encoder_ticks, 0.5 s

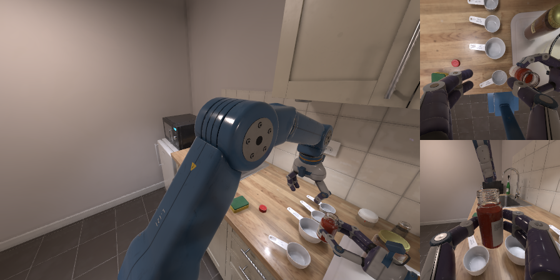R joints 120 -16 80 108 -82 -51, 621 121 184, 9 100 -4, 100 -9 0, 35, tips 0 -25 145, 12 27 146, -12 27 146. L joints 152 0 80 3 -60 82, 632 216 261, 20 -5 -98, -12 -99 2, 59, tips 0 39 145, 12 -38 147, -12 -38 146. Torso joints 746. Camera 132 78 635, 51 77 -38, 83 -56 -2
3417,1867,2954,3276,1113,1471,35,0,-25,145,12,27,146,-12,27,146,3780,2049,2958,2082,1369,2983,59,0,39,145,12,-38,147,-12,-38,146,746

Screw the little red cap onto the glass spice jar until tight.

3415,1868,2954,3279,1109,1481,20,0,-1,134,12,4,139,-12,8,140,3652,2182,2850,1956,1324,2943,60,0,39,145,12,-38,147,-12,-38,147,746
